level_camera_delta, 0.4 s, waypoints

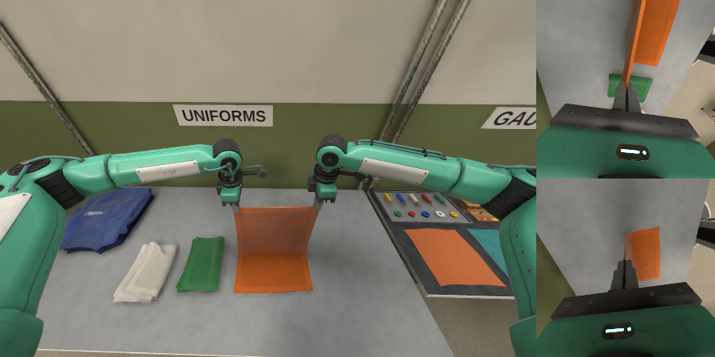R 163 451 394, 0 100 -1, 0 -1 -100, 3. L -107 462 392, 0 100 -1, 0 -1 -100, 3. Base. Head 0 40. Camera 1559, 0 65 76, 100 0 0

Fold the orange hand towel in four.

R501532532500500500497 L500531532500500500497 B500500500
